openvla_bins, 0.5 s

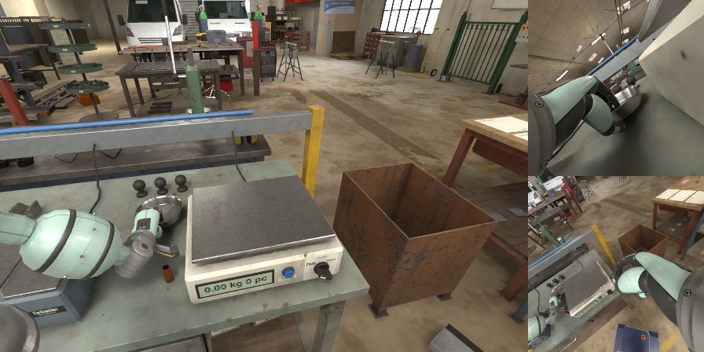R 262 -57 166, -70 45 55, 52 -20 83, 0, tips 33 78 95, 29 110 121, 6 40 64, -10 38 59. L -324 155 781, -14 35 92, 21 92 -32, 26, tips 15 -26 124, 21 -67 125, 4 -67 125, -12 -68 122. Camera 578, -1 -84 -54

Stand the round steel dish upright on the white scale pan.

128 128 128 128 128 128 0 128 128 128 128 128 128 128 128 128 128 128 128 128 129 129 128 128 128 36 128 123 128 128 134 128 128 133 128 128 134 128
